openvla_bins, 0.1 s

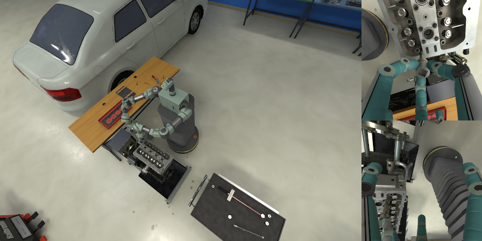R -502 85 1722, 22 43 88, 73 -67 14, 142, tips 0 -82 147, 71 41 147, -71 41 147. L -419 206 1656, -2 62 79, -31 74 -59, 16, tips 0 18 145, 16 -5 145, -11 -8 144. Base. Camera 2515, -9 -49 -87

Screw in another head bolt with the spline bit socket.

128 128 128 128 128 128 255 128 128 128 128 128 128 128 128 128 129 128 129 128 128 128 2 128 128 128 128 128 128 128 128 128 128 128 128
